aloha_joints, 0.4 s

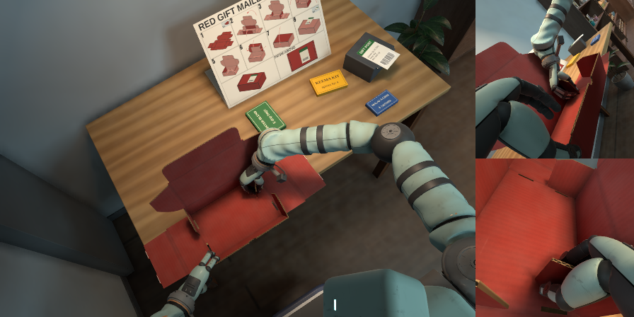R joints 80 37 -83 72 122 -56 -7, 526 -41 794, -27 -5 -96, 39 91 -16, 0, tips 14 35 103, 17 44 103, 3 45 102. L joints 2 24 8 133 94 -86 -7, 379 178 879, 22 -38 -90, -54 71 -44, 45, tips 12 -11 104, 18 -68 105, 4 -68 105. Torso joints 217. Base. Camera 179 91 1811, 42 -13 -90, -51 -85 -12
[0.027, 0.419, 0.131, 2.320, 1.639, -1.508, -0.121, 0.55, 0.012, -0.011, 0.104, 0.018, -0.068, 0.105, 0.004, -0.068, 0.105, 1.390, 0.643, -1.452, 1.248, 2.132, -0.982, -0.116, 0.00, 0.014, 0.035, 0.103, 0.017, 0.044, 0.103, 0.003, 0.045, 0.102, 0.217, 0.000, 0.000, 0.000]

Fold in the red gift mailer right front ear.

[-0.205, 0.324, 0.271, 2.185, 1.868, -1.390, -0.277, 0.55, 0.013, -0.011, 0.104, 0.018, -0.069, 0.106, 0.004, -0.068, 0.105, 1.375, 0.623, -1.455, 1.216, 2.138, -0.989, -0.131, 0.00, 0.018, 0.064, 0.084, 0.016, 0.027, 0.094, 0.004, 0.036, 0.099, 0.216, 0.000, 0.000, 0.001]
